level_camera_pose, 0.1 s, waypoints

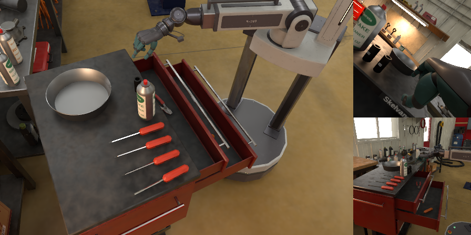R -109 839 949, -42 87 -25, -71 -49 -51, 31, tips 15 13 122, 15 82 123, 6 36 87, -9 32 78, -18 32 70. Camera 1902, 5 80 60, 100 -6 0
R473710487458587475429451449031t500500500i500500500m500500500r500500500l500500500

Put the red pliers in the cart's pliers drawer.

done
